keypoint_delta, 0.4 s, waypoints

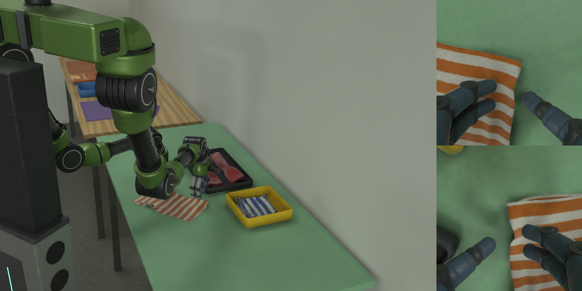R -43 972 1612, -4 100 -8, -45 -9 -89, 28, tips 0 -23 146, 12 22 147, -12 22 146. L -222 973 1689, -4 100 -8, 42 9 90, 27, tips 0 23 146, 12 -22 146, -12 -22 147. Base. Camera 1014, 1 43 90, 100 -3 0

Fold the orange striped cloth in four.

R498459496506498513502502504t500500501i500500500m500500500 L498459496506499513502502505t500500500i500500500m500499500 B500500500
